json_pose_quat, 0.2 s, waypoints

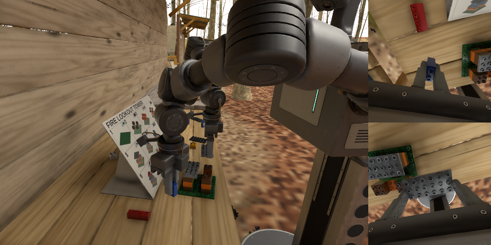R 403 -90 866, 0 0 -100, -17 -99 0, 95. L 557 153 872, 0 -1 -100, -61 -79 0, 15. Base. Camera 557 622 1237, -7 -94 -34, -100 7 1
{"right": {"position": [0.403, -0.090, 0.866], "rotation": [0.002, 0.996, -0.086, 0.001], "gripper": 0.095}, "left": {"position": [0.557, 0.153, 0.872], "rotation": [0.002, 0.947, -0.321, 0.001], "gripper": 0.015}, "base": [0.000, 0.000, 0.000]}

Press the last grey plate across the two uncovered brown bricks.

{"right": {"position": [0.415, -0.042, 0.885], "rotation": [-0.002, 0.995, -0.099, -0.001], "gripper": 0.085}, "left": {"position": [0.571, 0.155, 0.883], "rotation": [0.001, 0.947, -0.321, 0.003], "gripper": 0.000}}
